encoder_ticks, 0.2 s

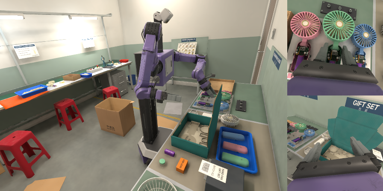R joints 161 21 -76 142 -128 111 136, 310 -439 219, 94 27 -21, 33 -88 34, 94. L joints 79 25 82 115 -115 -96 -62, 490 -5 61, 62 -8 -78, -14 -99 0, 45. Torso joints 717. Base. Camera 482 -1141 574, -44 80 -41, 89 44 -11
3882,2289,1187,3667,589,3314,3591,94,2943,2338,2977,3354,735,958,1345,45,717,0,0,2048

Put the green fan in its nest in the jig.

3883,2289,1187,3667,589,3314,3591,94,2933,2336,2963,3345,710,975,1346,35,717,0,0,2048
